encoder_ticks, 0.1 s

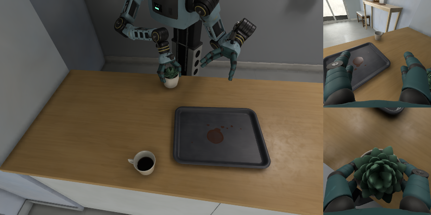R joints 53 -7 -83 95 41 -76 114, 322 230 57, 17 47 -87, 94 -33 0, 77, tips 19 -43 131, 19 51 132, -19 50 131, -19 -43 131. L joints -28 5 78 144 -99 78 -117, 306 473 223, 92 3 -40, 6 -100 5, 112, tips 19 66 131, 19 -66 131, -19 -66 131, -19 66 131. Torso joints 783. Camera 889 745 716, -44 -47 -77, -69 73 -5
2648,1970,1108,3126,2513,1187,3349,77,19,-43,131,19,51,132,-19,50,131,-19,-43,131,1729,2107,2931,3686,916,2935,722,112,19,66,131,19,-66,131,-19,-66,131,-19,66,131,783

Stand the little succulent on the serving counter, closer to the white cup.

2674,1969,1152,3140,2518,1140,3382,61,19,-30,130,19,34,133,-19,29,131,-19,-22,129,1729,2106,2931,3687,916,2935,722,112,19,66,131,19,-66,131,-19,-66,131,-19,66,131,784
